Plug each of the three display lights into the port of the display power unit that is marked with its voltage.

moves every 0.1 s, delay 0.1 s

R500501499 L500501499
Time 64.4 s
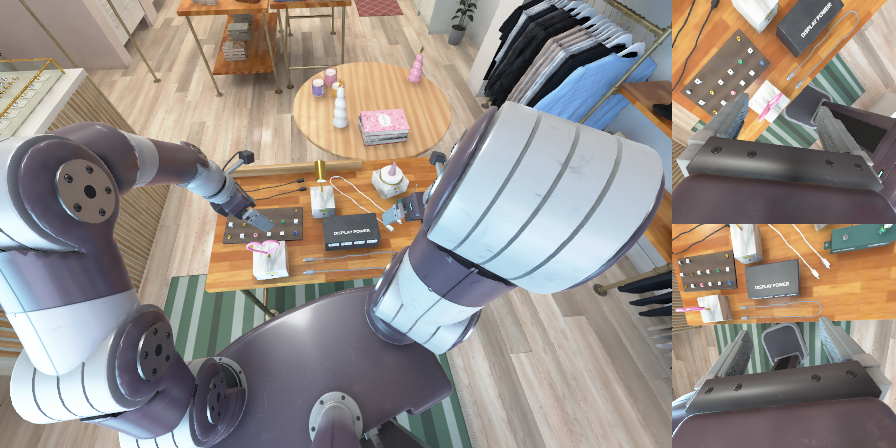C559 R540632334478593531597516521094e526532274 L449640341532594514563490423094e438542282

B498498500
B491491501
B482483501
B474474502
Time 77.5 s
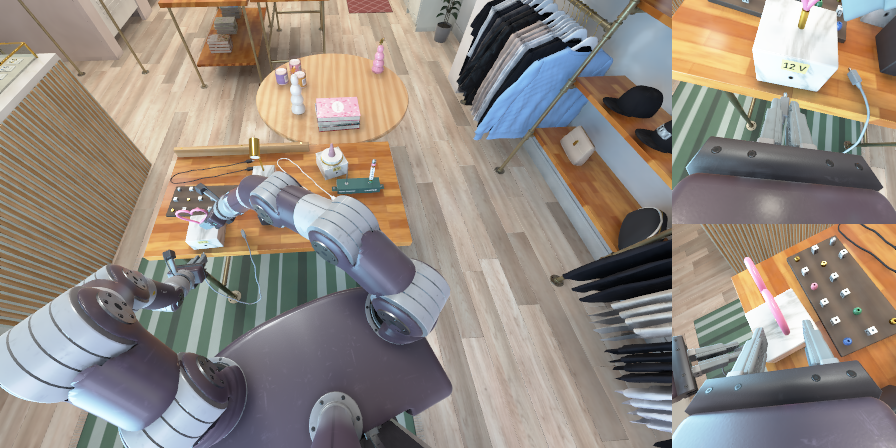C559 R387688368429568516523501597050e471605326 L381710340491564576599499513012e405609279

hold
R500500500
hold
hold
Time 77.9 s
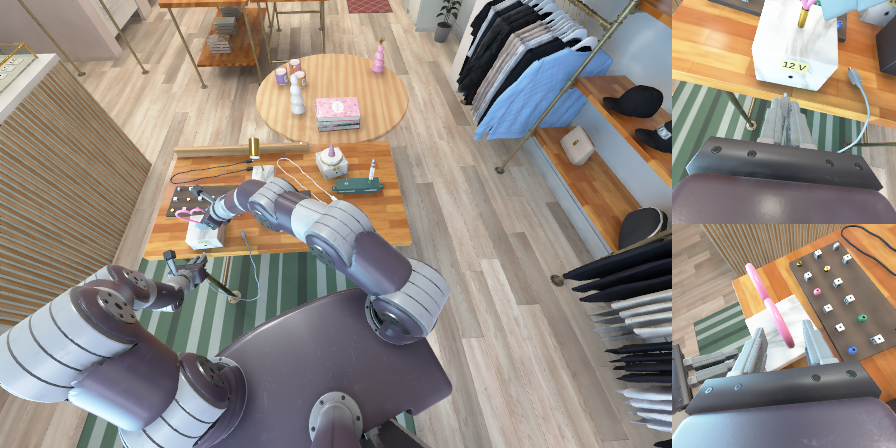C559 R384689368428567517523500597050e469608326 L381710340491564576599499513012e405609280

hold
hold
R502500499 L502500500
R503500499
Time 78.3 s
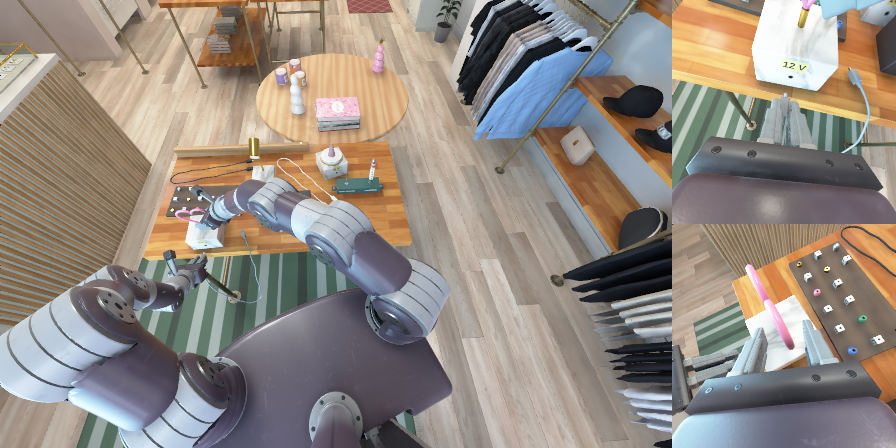C559 R384689369428567517523500597050e470608326 L381710340491565576599499513012e405609279

L502500500
hold
hold
hold
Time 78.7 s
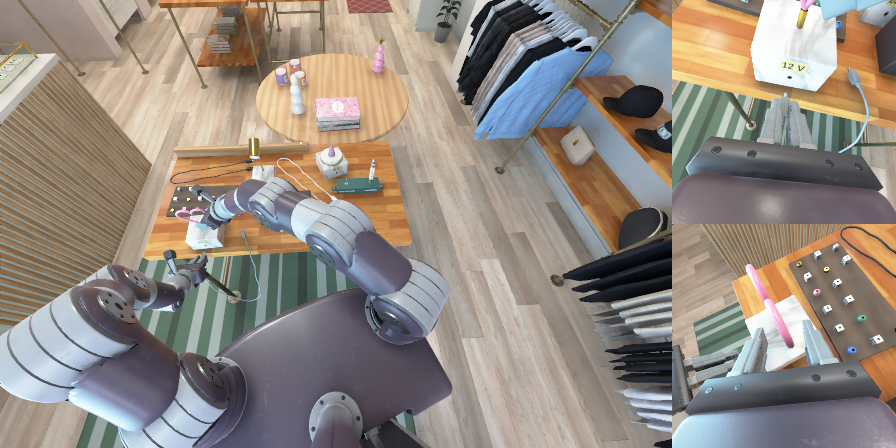C559 R384689368428567517523500597050e470608326 L381709340491565576599499513012e405609280

hold
hold
hold
hold
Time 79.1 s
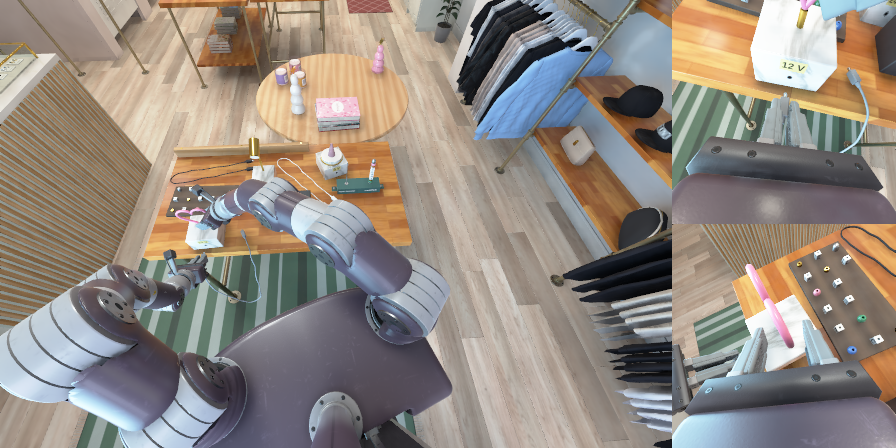C559 R384689368428567517523500597050e470608326 L381709340491565576599499513012e405609280

hold
hold
hold
hold
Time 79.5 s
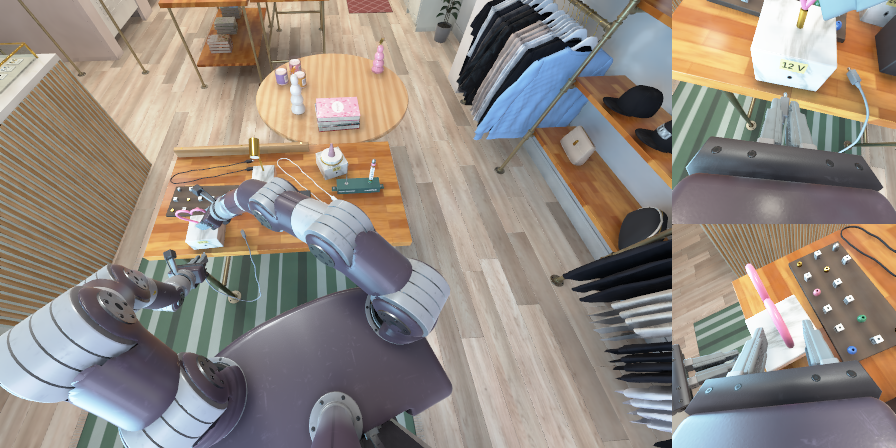C559 R384689368428567517523500597050e470608326 L381709340491565576599499513012e405609280

hold
R504507500 L502501502
R507514501 L502501504501501501500
R507517501 L502501506
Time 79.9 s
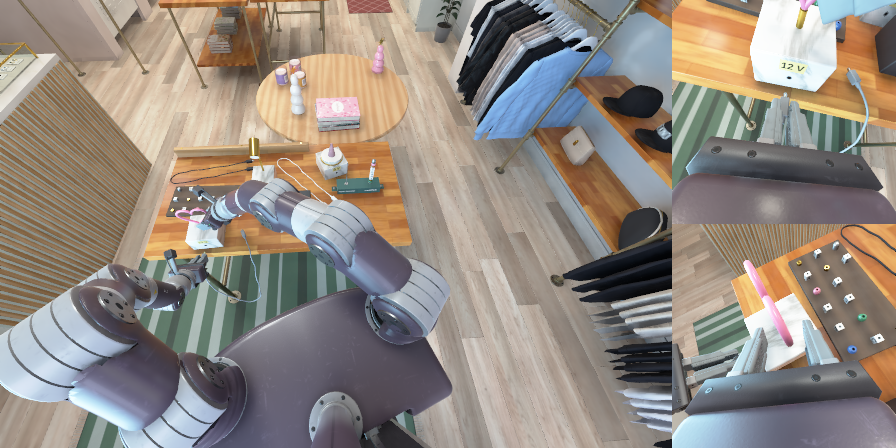C559 R385691369428567517523500597050e470609326 L382710341491564576599499512012e405609280

R504514500 L502500507
R503512499 L502500508
R502509499 L502501508
R502509499 L501501508
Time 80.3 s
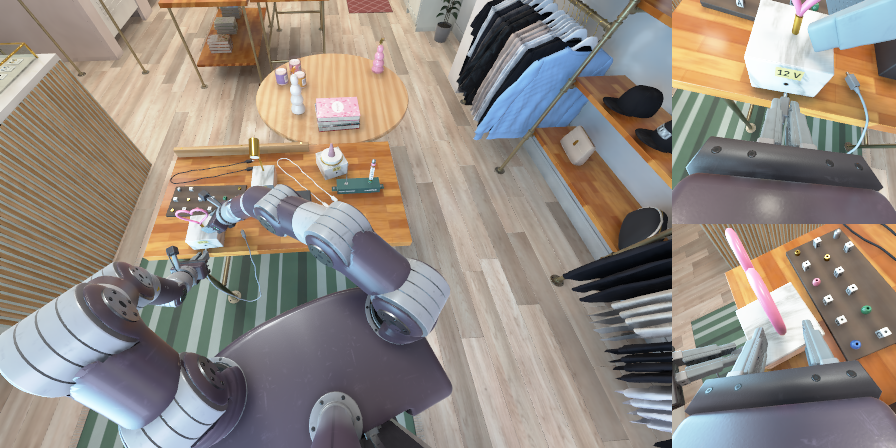C559 R386696369428567517523500597050e471614327 L382710344491564576599500512012e406610281

R501508500 L500500508
Re504509498 L500500507
R502507499500499500500 L501501505
L500500505
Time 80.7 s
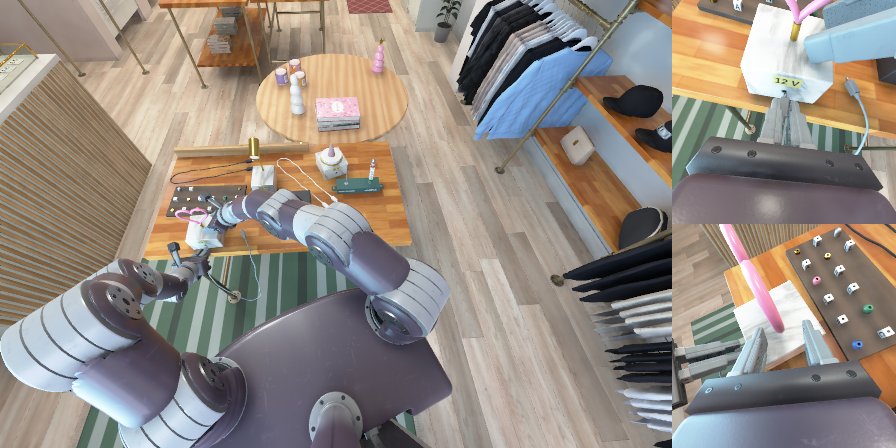C559 R386697370427566517523500597050e471617327 L382709347491564576599500512012e406610283

R502507499500500499500 L500500506
hold
L499500507
hold
hold
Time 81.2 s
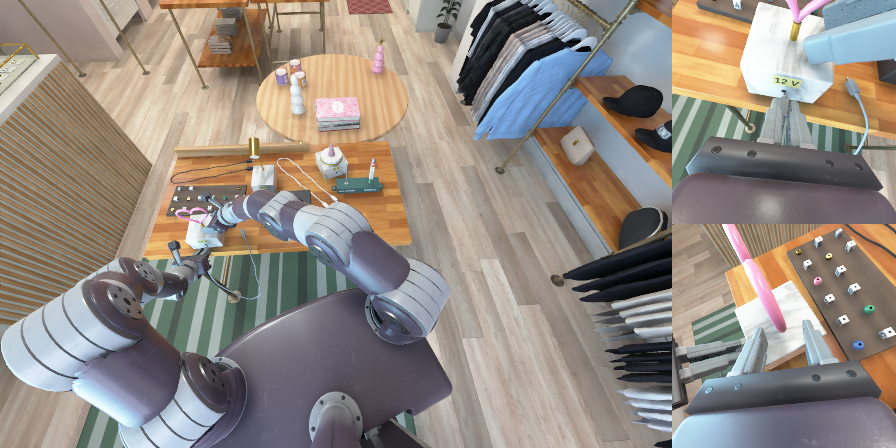C559 R386697370427566517522500597050e472619327 L382709348491565576599500512012e406610285

L500500504
L500500502
L501501500
L501501499
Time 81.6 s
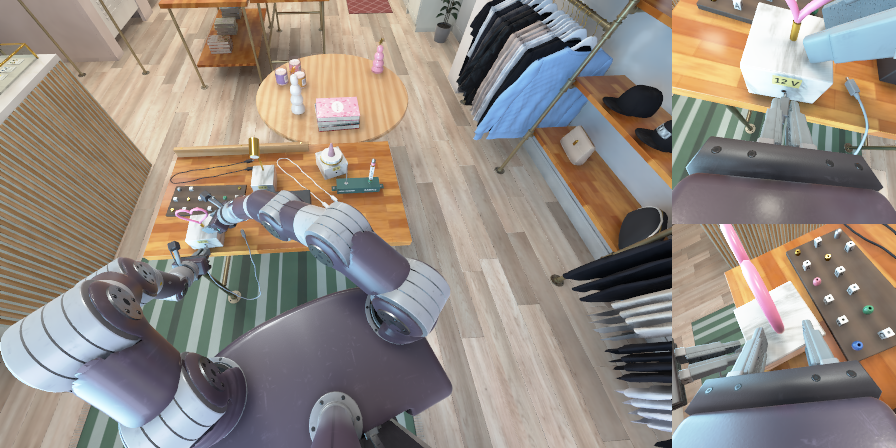C559 R386697370427566517522500597050e472618327 L382709347491564576599500512012e406610284

R503507498 L501501498
hold
hold
L501500500
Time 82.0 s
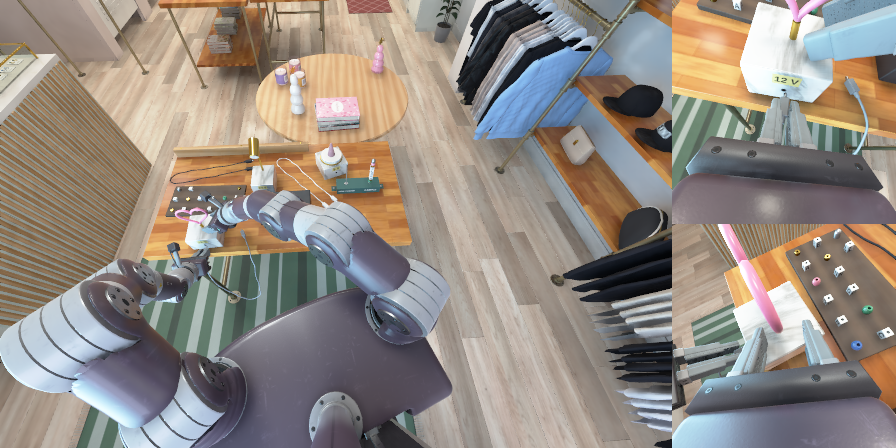C559 R386697370427566517522500597050e472618326 L382709347491564576599500512012e406610283

hold
R503509498
R503510499
R503512499 L500500499
R503514499
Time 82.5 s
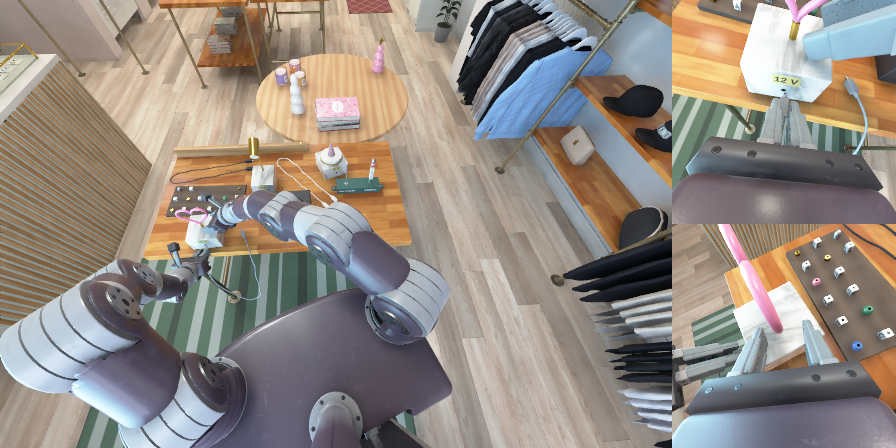C559 R385697370426566517522500597050e472619327 L382709347491564576599500512012e406610283

L499501500
L499501500499500500500
L499501501
L499501502
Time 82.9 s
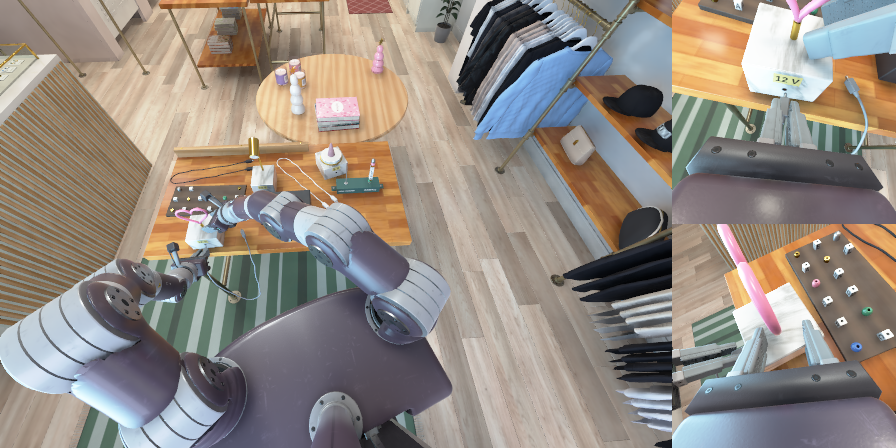C559 R385697371426565517522500597050e471620327 L381709346491564576599500512012e405610283

L499501504
L499501505
L500501505
L500501505
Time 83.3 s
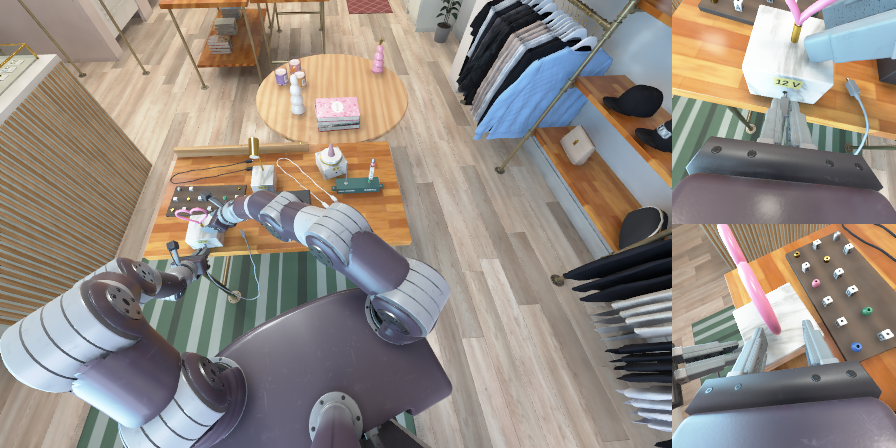C559 R385697371426565517522500597050e471620327 L381709348491565576599500512012e405610284

hold
hold
L500501505
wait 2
L500501504
L500501502
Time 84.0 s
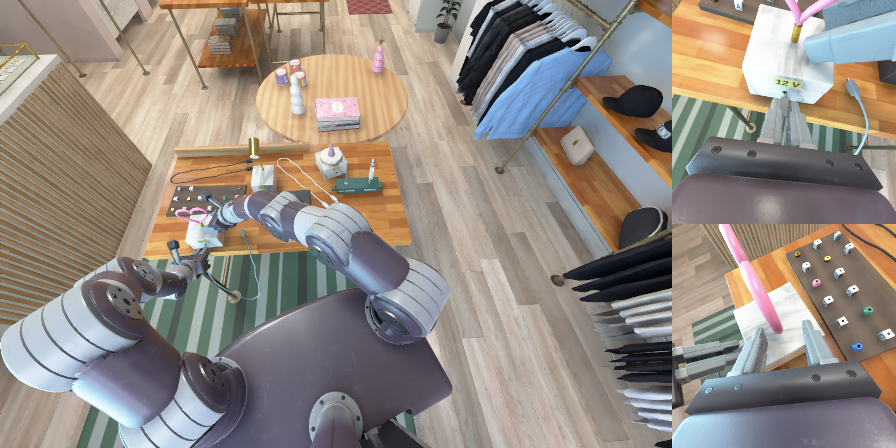C559 R385697371426565517522500597050e471620328 L381709348491565575599500512012e406610285

L501501500
L501501498
L501501498
hold
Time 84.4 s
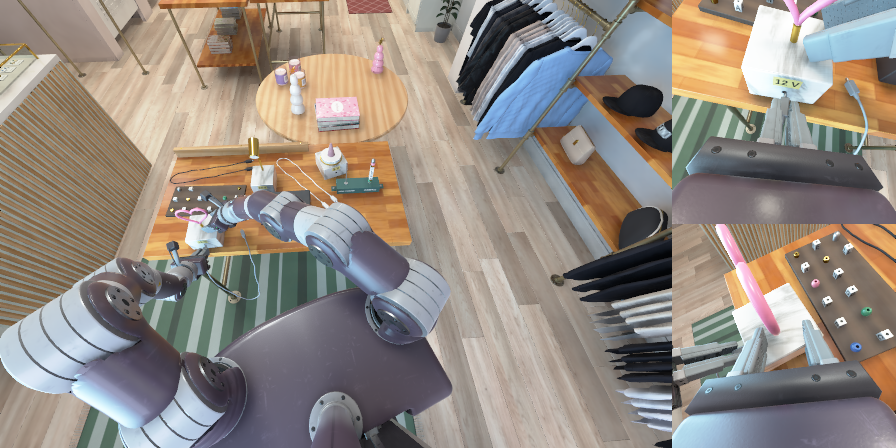C559 R385697371426565517522500597050e471620327 L381709347491564576599500512012e405610284

hold
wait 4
L499502501
hold
hold
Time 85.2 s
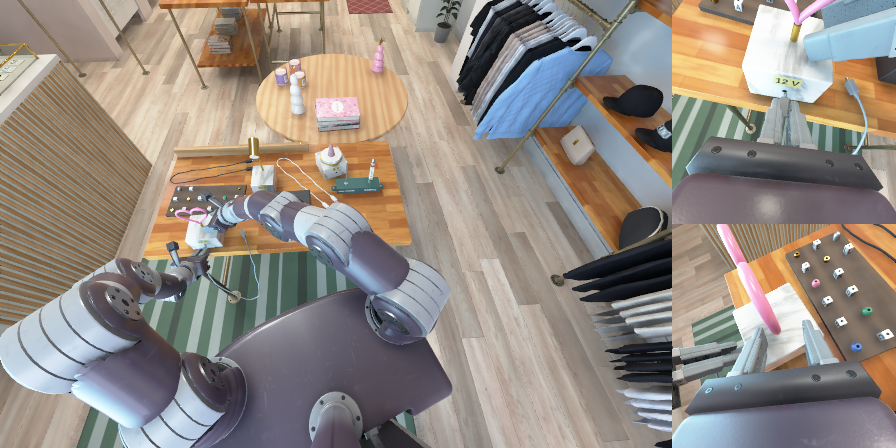C559 R385697371426565517522500597050e471620327 L381709347491564576599500512012e405610284

hold
R504515497 L501502500
R504515498 L501503500
R504516498 L500503501
R504516499 L499504501
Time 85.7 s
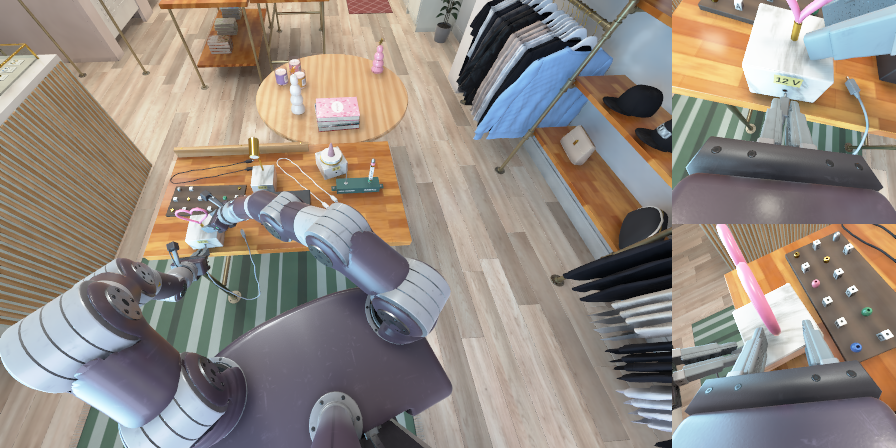C559 R385697371426565517522500597050e471620327 L381709347491564576599500512012e405610284

R504516498
L500504501500499500500
hold
L500503502
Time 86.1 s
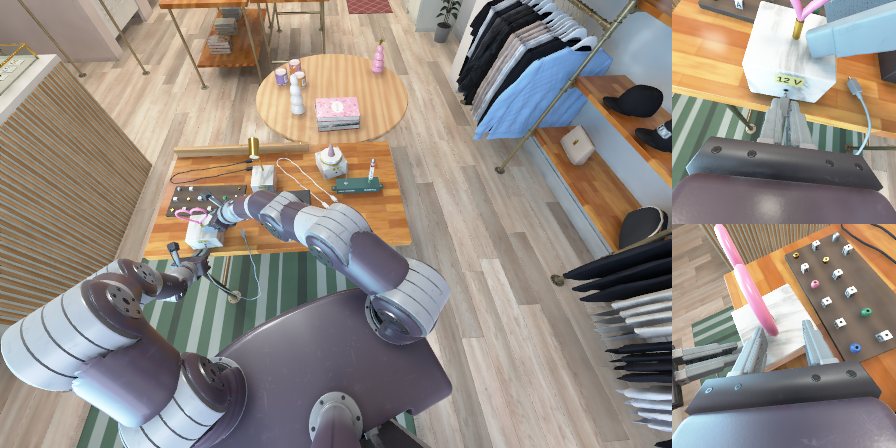C559 R385697371426565517522500597050e471620328 L381710347490564576599500512012e405611284

L500502504
L499502505
L499502506
L499502508
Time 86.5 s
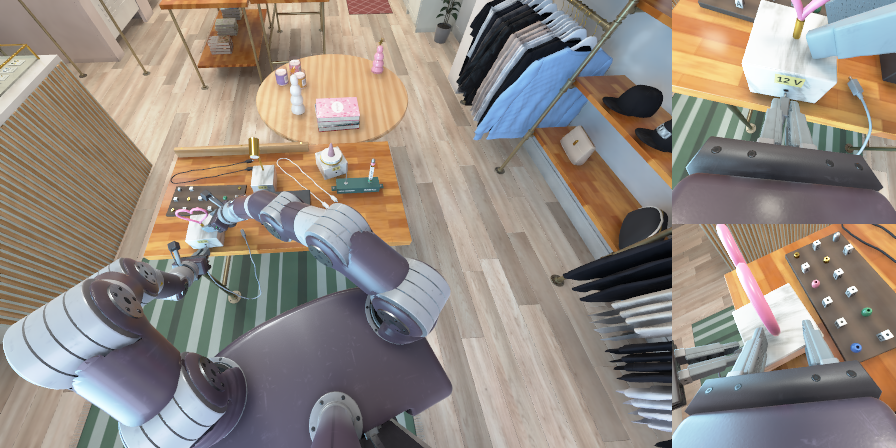C559 R385697372426565517522500597050e471620328 L380710348490565576599500513012e405611285

hold
L499502509
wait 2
L500502504
L501502500
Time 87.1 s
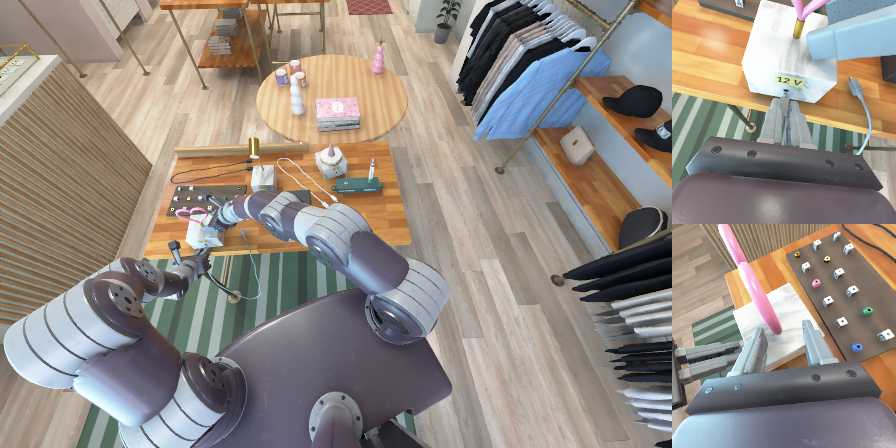C559 R385697372426565517522500597050e471620329 L381710349490565575599500513012e405611286

L501500498
L502498496
L501497497
L500497499
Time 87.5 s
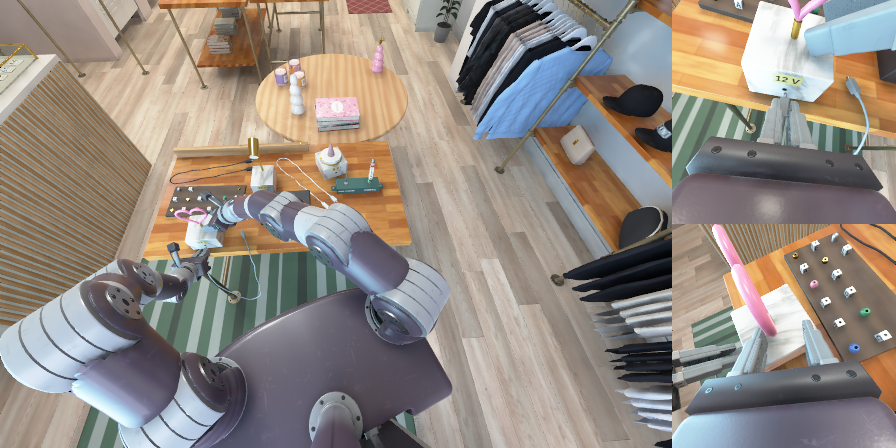C559 R385697371426565517522500597050e471620327 L381709346490564576599500513012e405610283

hold
hold
hold
hold
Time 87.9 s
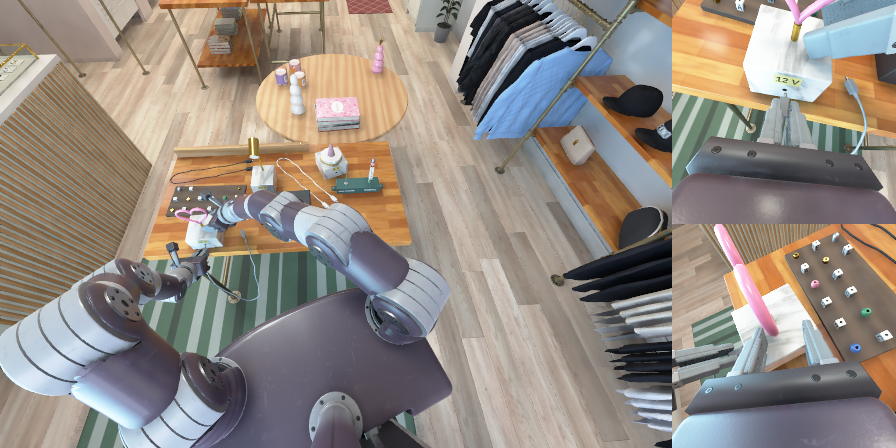C559 R385697371426565517522500597050e471620328 L381708346490564576599500513012e405609283

hold
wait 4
R504516498
L499502501
R504517498
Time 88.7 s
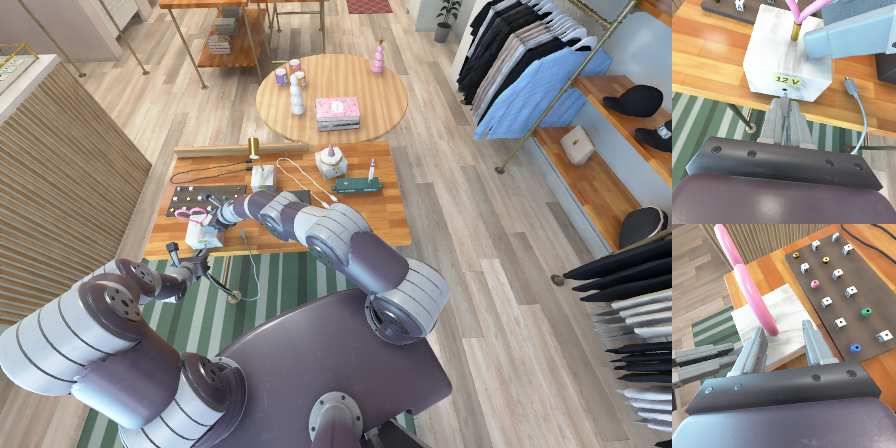C559 R385697372426565517522500597050e471620328 L381708346490564576599500513012e405609283

R504517498 L499501502
hold
L500501502
L500502503
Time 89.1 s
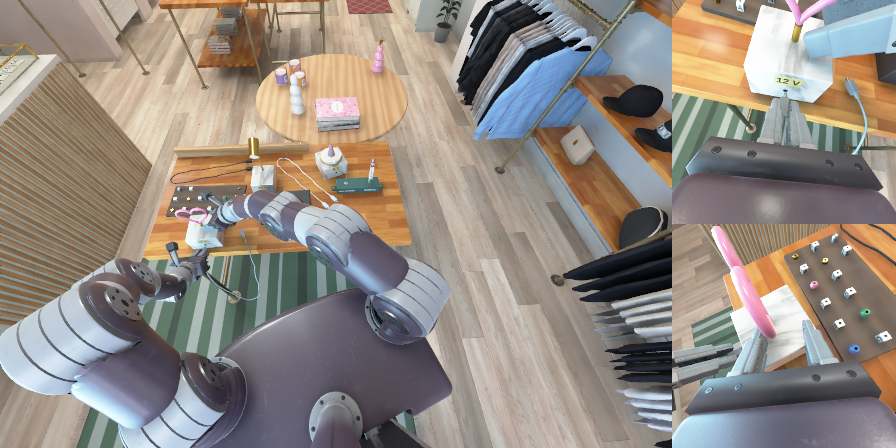C559 R384697372426565517522500597050e471621328 L381708347490564576599500512012e405609284

L499502504
L499502505
L499501505
L499501505
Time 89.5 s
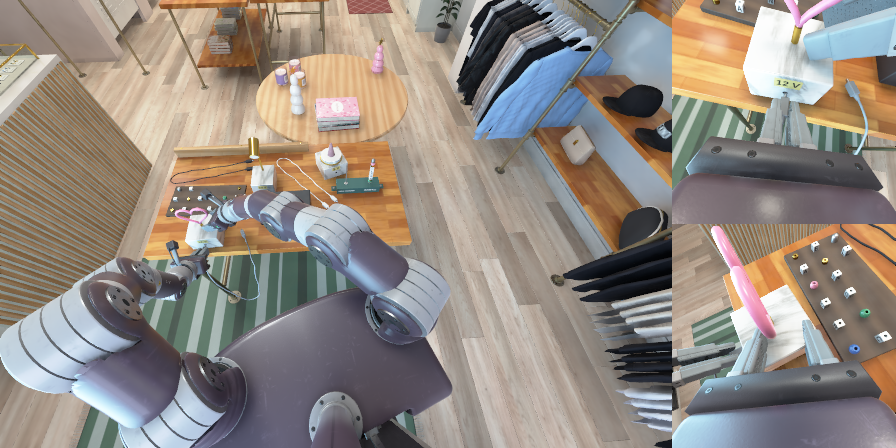C559 R384697372426565517522500597050e471621328 L381708348490564576599500512012e405610284

L499501505
L499501505
hold
hold
L499501507
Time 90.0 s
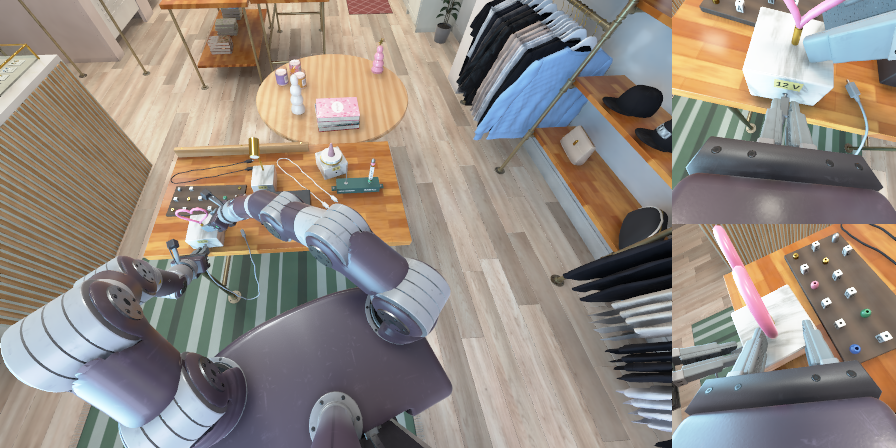C559 R384697372426565517522500597050e471621328 L380708349490565575599500513012e406609285

R505517497 L499501510
R505517496 L499501513
L499501515
L498501517502501500500
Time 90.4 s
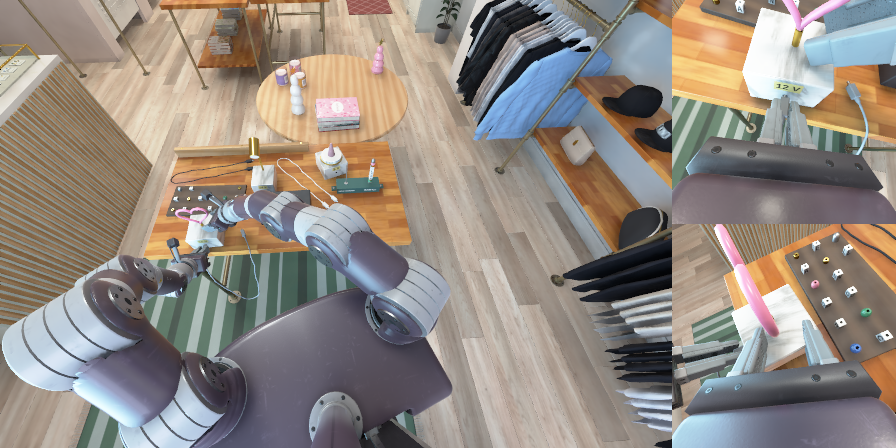C559 R385697372426565517522500597050e471621329 L380708350490565575599500513012e406610286

L498501516
L498501516
hold
hold
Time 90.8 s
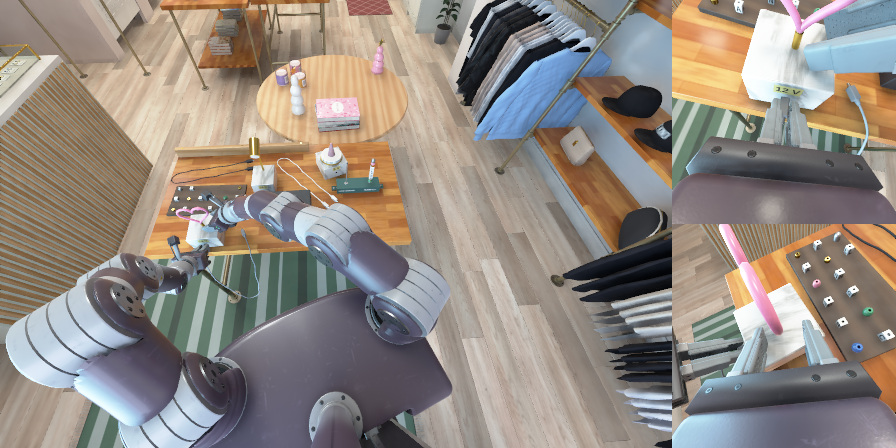C559 R385697372426565517522500597050e471621329 L380709352490566575599500513012e406610288

R503514500 L499501510
R502512499 L499501504
R502510498 L500501502
R503509497 L500501500
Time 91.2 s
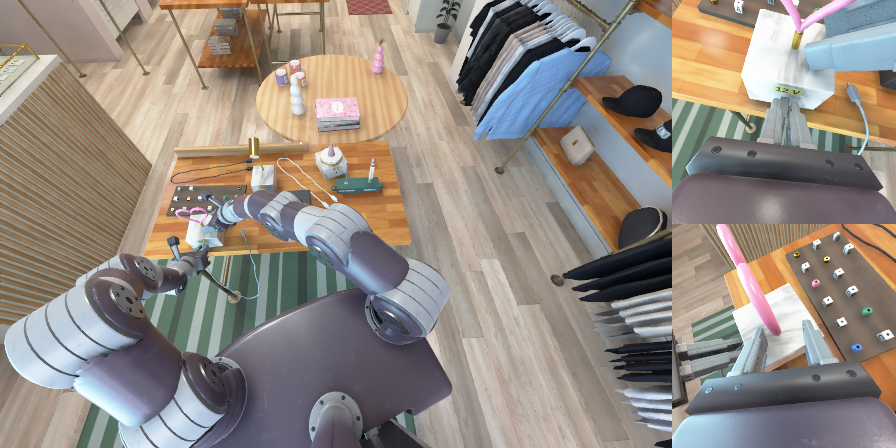C559 R385697372426565517522500597050e471620328 L380708350491565575599500513012e406610286

R503509496 L501501500
hold
hold
hold
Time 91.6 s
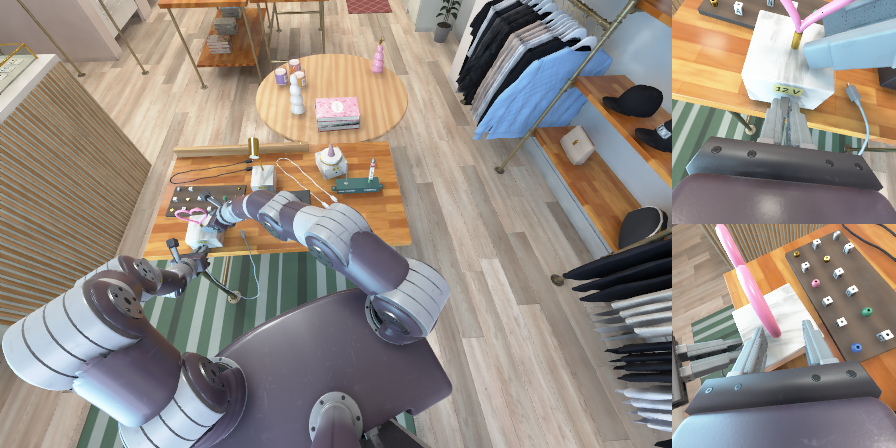C559 R385697370427566517522500597050e471619327 L380709349491564576599500512012e406610285

R503509498500500498490 L500501500500500500518
hold
hold
hold
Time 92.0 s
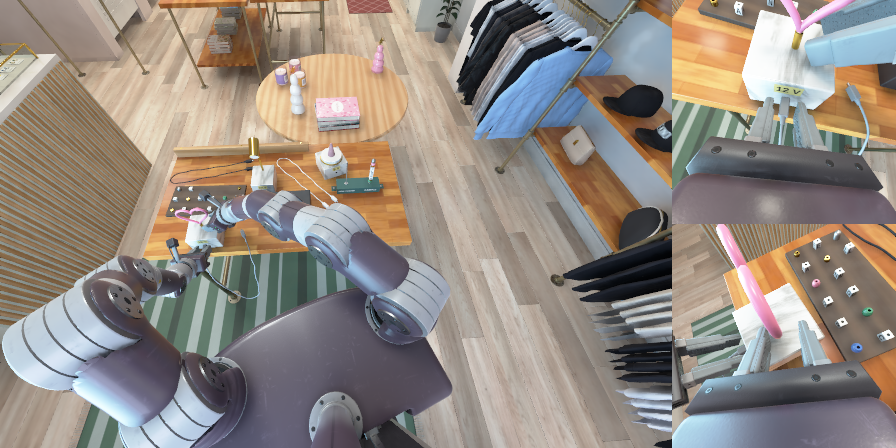C559 R385697370427566517522500597040e471619327 L380709349491564576599500512030e406610285

R507505497
R513497496500501498500
R516489496499504497500 L501497498
R516480498498508495500 L502488496
R513483498498513493500 L502478493
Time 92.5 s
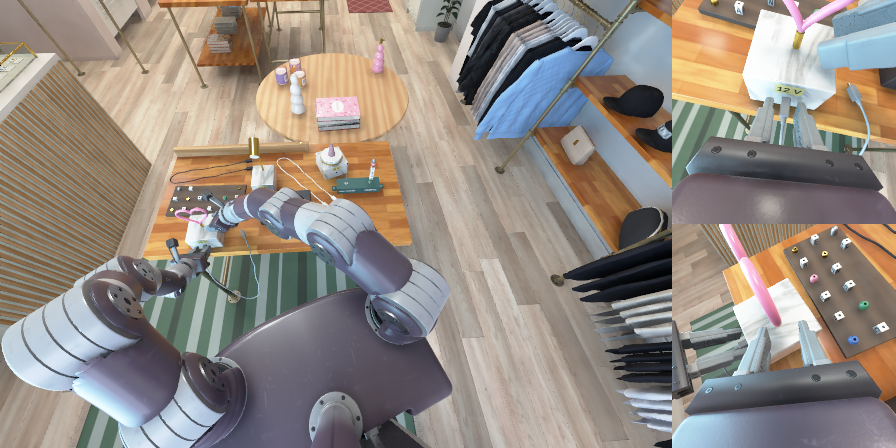C559 R388696369428567518524500597040e473614325 L381709349491565576599500512030e406609284

R506491499498516493500 L503470492
R502499500498519493500 L501462495
R503501500499520494500 L501457499498501500500
R508502499502520497500 L500455504497502500500
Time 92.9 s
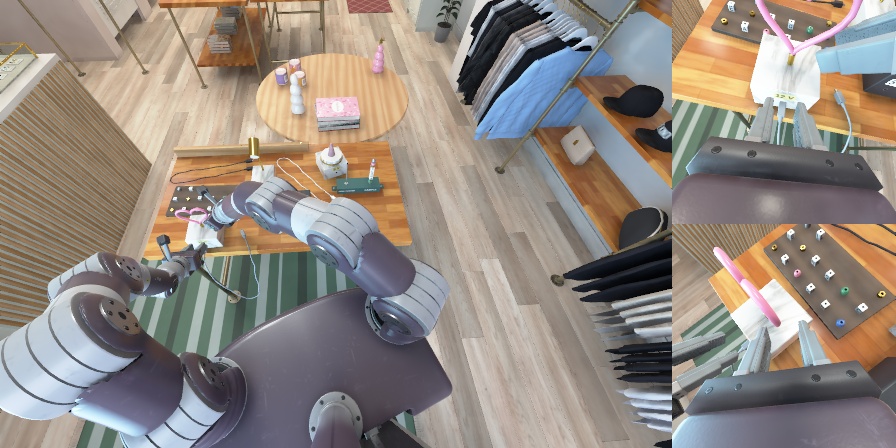C559 R391691370441575530545500589040e469603323 L381696346490564576599500513030e408598281

R514503498504520499500 L499455508497502501500
R521507496505519502500 L504457512498503500500
R527511496506519504500 L513461515499505499500
R530515497506517506500 L522468515500505499500
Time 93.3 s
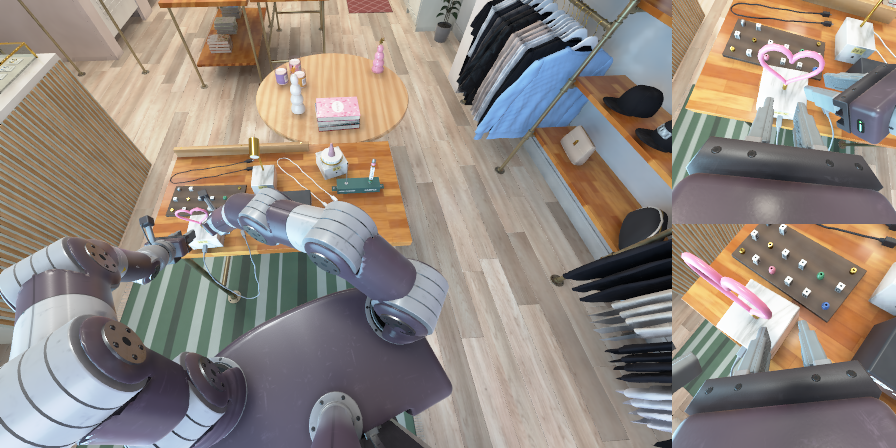C559 R395691369452575546566497575040e469605315 L380679348491567574599501511030e411581279

R530517498505514507500 L527477512
R526517498504510507500 L527485508
R521515499503507505500e512512493 L522491506501501500500
R514512500502504503500 L515496503
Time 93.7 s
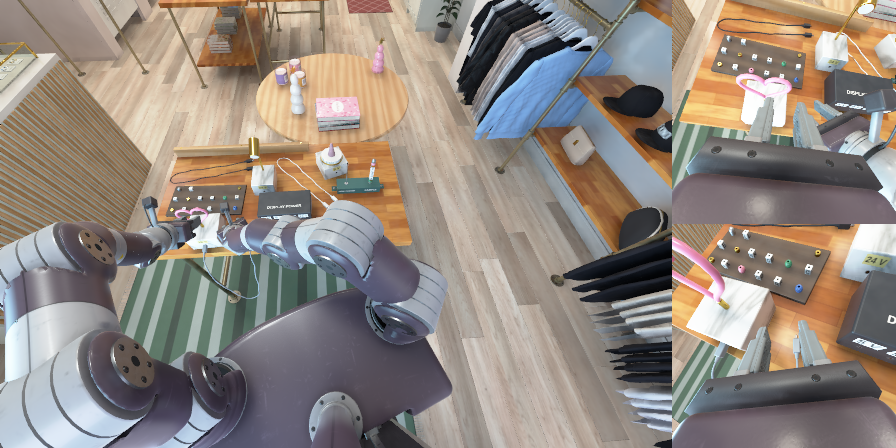C559 R407698368458566562582499557040e478616308 L390666354495567574600500506030e417573279

L507499501
hold
R501501499
hold
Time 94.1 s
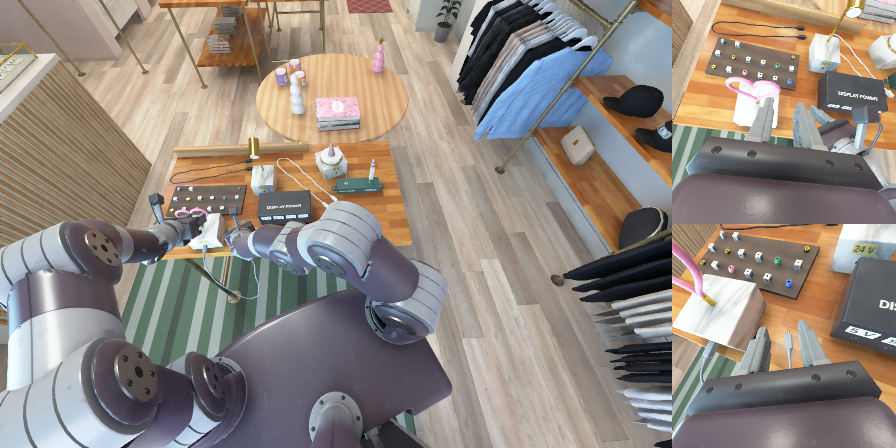C559 R410701368458564565584500554040e480618307 L393665355496567574600500505030e420572279

hold
hold
L502500499
hold
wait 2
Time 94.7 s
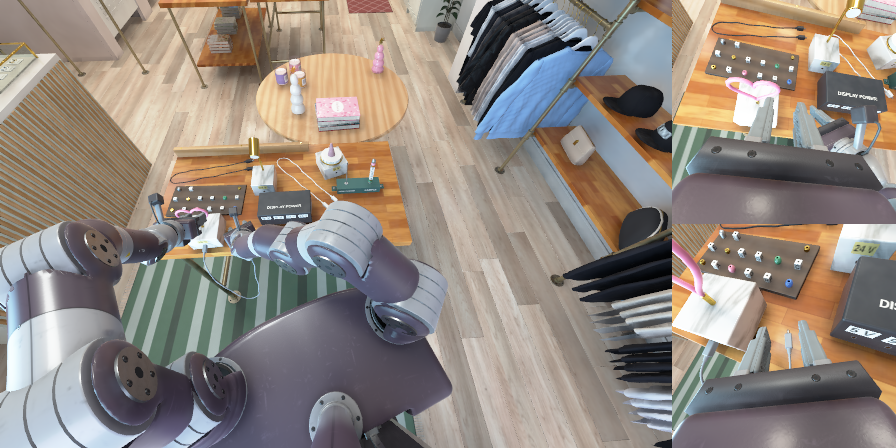C559 R411701368459564565584500554040e480618307 L393665355496567574600500505030e420572278

R501507500500503500492
R501513500500505500500
R501519499500505500500e489507502 Le501497500
R501520499
R501517500500502500500e493507503 Le500497501
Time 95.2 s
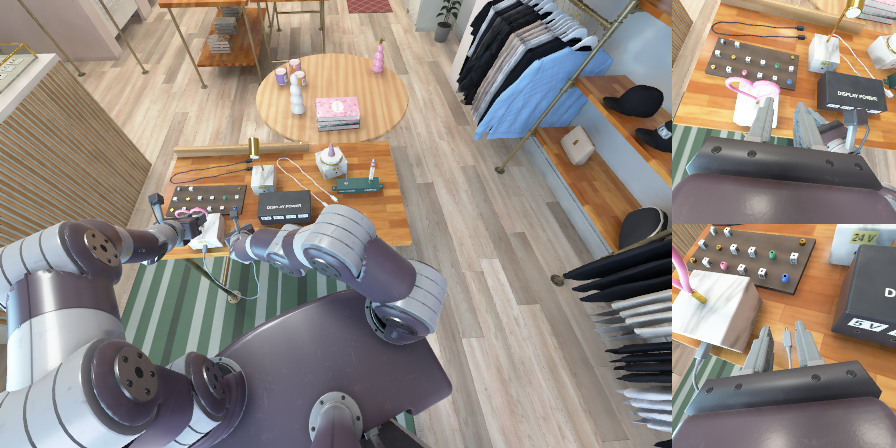C559 R410705368462564566587500550032e477621307 L393665355496567574600500505030e420572278

R502513500
R501510499
R501510499
R501509500
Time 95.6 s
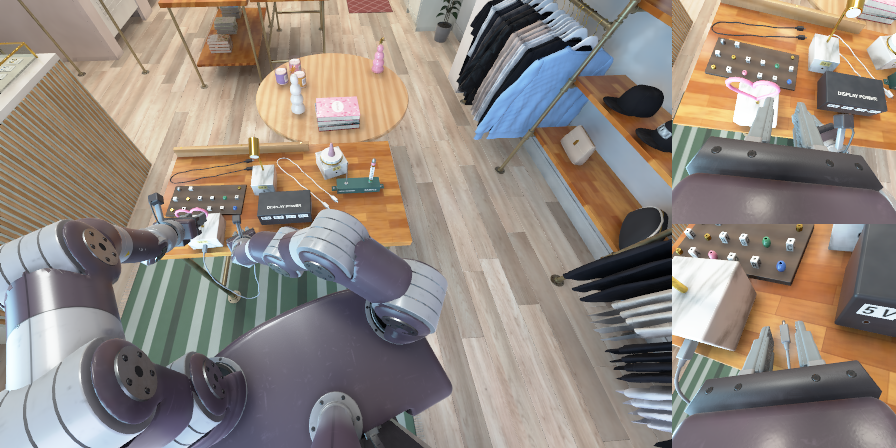C559 R411711368464565567588500548032e475625308 L394665355496567574600500505030e419571279

R501508500
R501507499e498500502 Le500497500
R501508499e497500502 Le500497501
Re498499502
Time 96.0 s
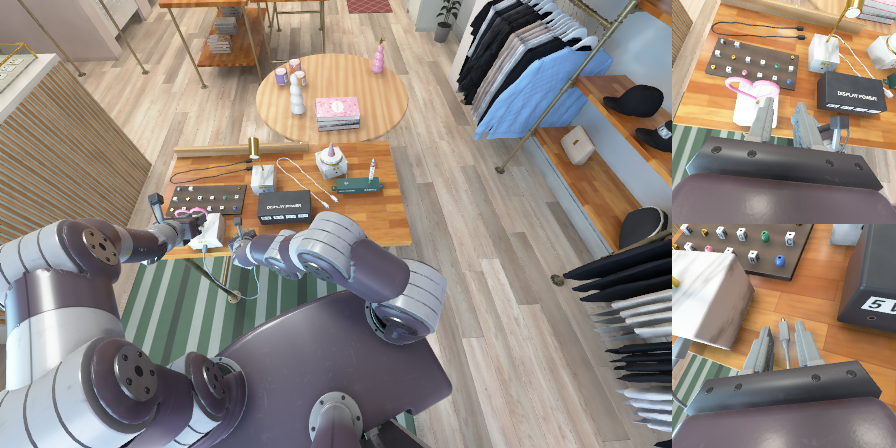C559 R410713369463564568588500548032e474628308 L393664355496567574600500505030e419571279

R501509499499500500468
hold
hold
R498509499498499499500
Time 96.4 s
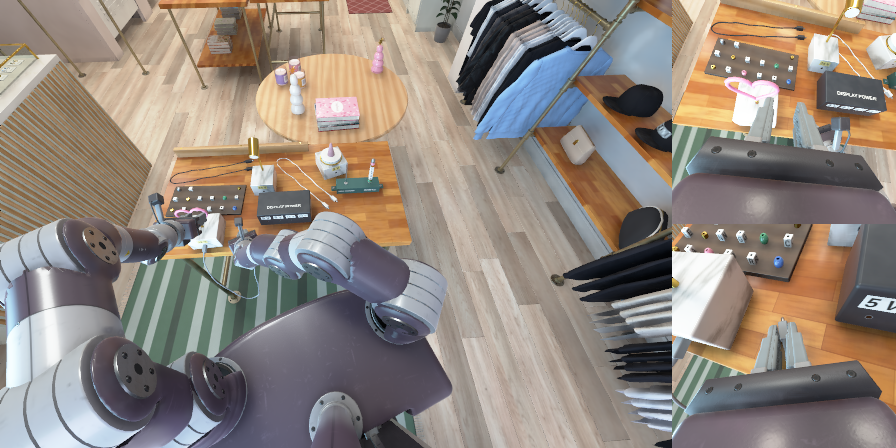C559 R410713369463563568588500548012e474628308 L393664355496567574600500505030e418571280

L499502501
hold
hold
hold
R499500499 L499502500500500500510
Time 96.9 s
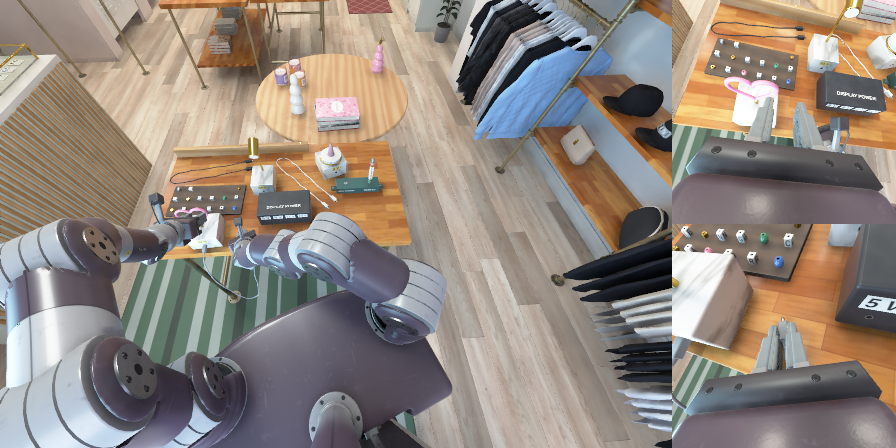C559 R410713369463563568588500548012e473628309 L393664355496567574600500505030e418571280

R502491498498500499500
R510480497498504499500
R522474494499508499500 L502499499
R535478492499512498500 L503499498500500500500
